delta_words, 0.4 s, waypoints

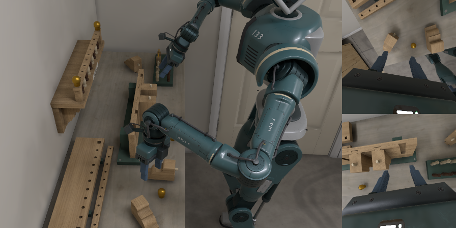R -22 912 1375, -53 85 -2, -7 -2 100, 56. L -46 905 801, -8 99 -9, 59 11 80, 60. Base. Camera 1094, 1 64 77, 100 -2 0

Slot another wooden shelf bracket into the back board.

R left 14 up 41 away 54 ccw 4 tipright 11 L left 33 down 54 near 25 tipnear 6 cw 14 tipright 12 B500500500
